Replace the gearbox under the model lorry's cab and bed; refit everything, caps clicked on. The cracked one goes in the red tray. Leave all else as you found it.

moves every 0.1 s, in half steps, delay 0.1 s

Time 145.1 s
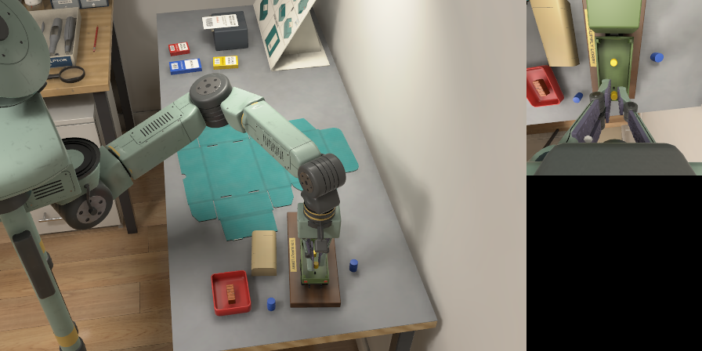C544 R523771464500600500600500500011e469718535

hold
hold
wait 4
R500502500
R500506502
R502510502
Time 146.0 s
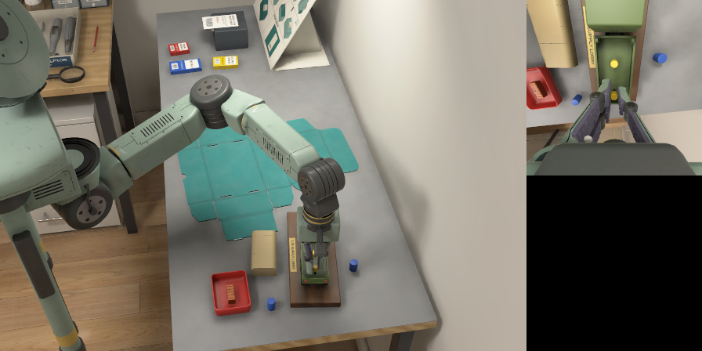C544 R523773464500600500600500500011e469719535

R502510500
R500510500
R498510500
R500510500
hold
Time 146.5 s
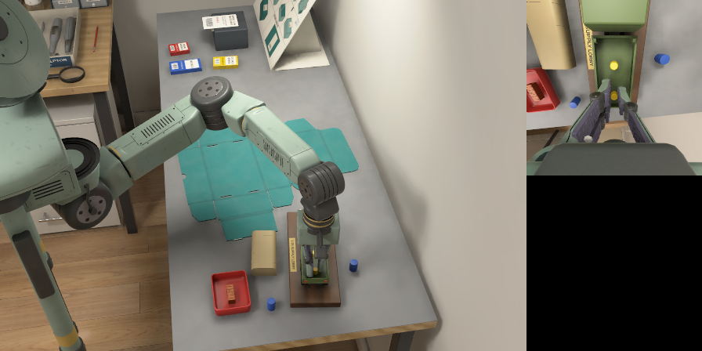C544 R523775464500600500600500500011e469721536

hold
R500500500
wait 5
R500508500
R500516500
R500522500
R500526500500500500500
hold
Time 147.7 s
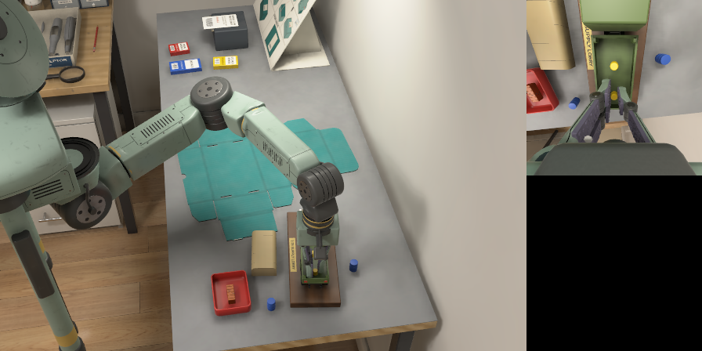C544 R523776464500600500600500500011e469721536

hold
R502516500
R502508500
R502502500
R500498500
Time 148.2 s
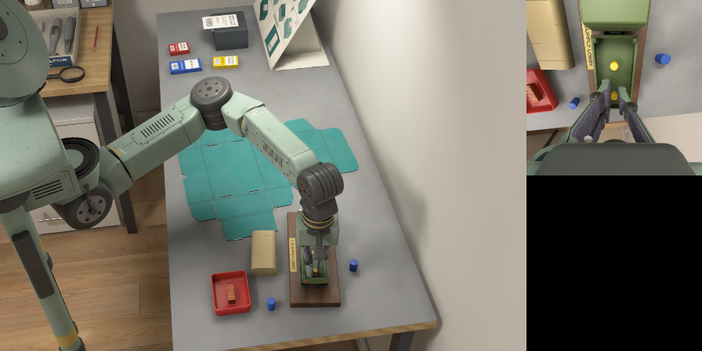C544 R523776464500600500600500500011e469721536

R500496500
hold
hold
R502498500500500500510
R500498500500500500507
R500498500
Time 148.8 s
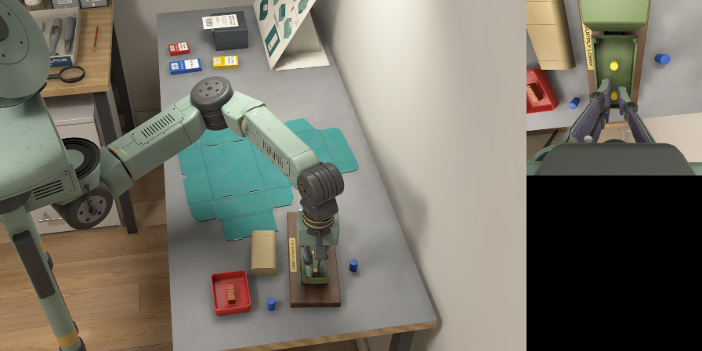C544 R524776464500600500600500500013e469721536

hold
hold
hold
R500480500500500500512
R504462504
R531458516
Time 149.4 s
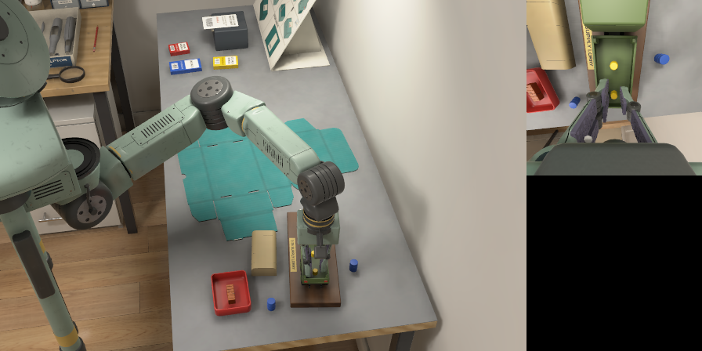C544 R524774464500600500600500500018e469720536

R562468530
R583494542
R587522544
R575548537
R552564524
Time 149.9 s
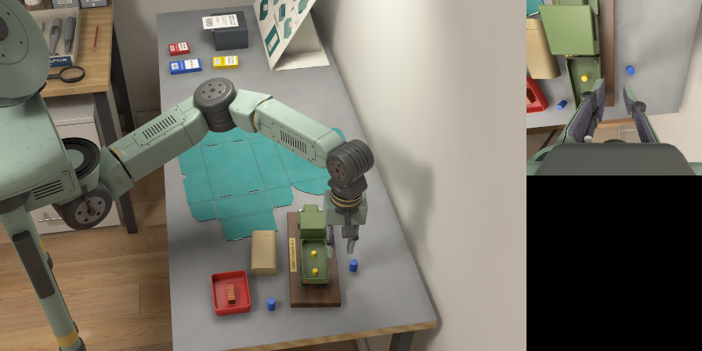C544 R540769472500600500600500500030e472720531

R525562512
R508548505
R500524500
hold
hold
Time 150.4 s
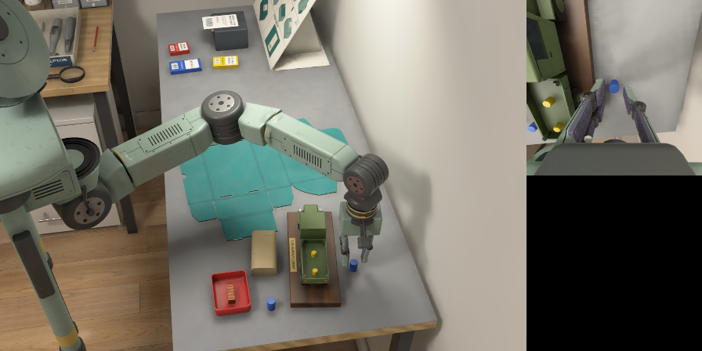C544 R547782476500600500600500500030e475726530

hold
hold
R500508500
R500516500
R500518500
R500514498
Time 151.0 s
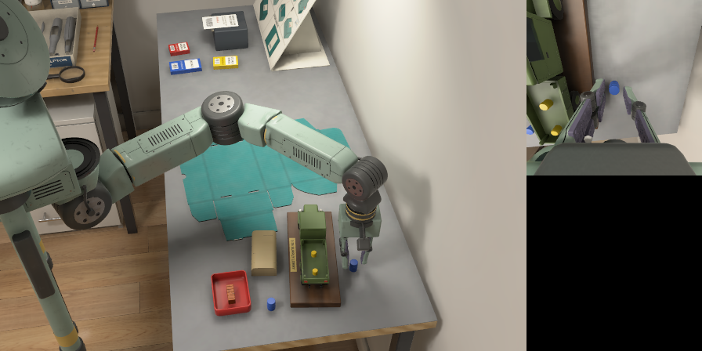C544 R547784476500600500600500500030e474727530

R500508500
R500502500
hold
R500500500500500500482
hold
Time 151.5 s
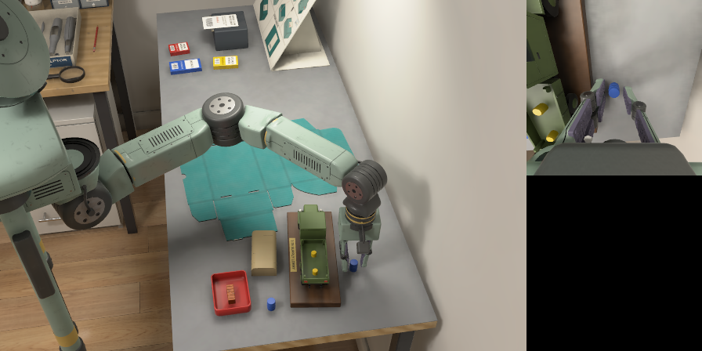C544 R547786476500600500600500500030e475728530

hold
hold
hold
hold
hold
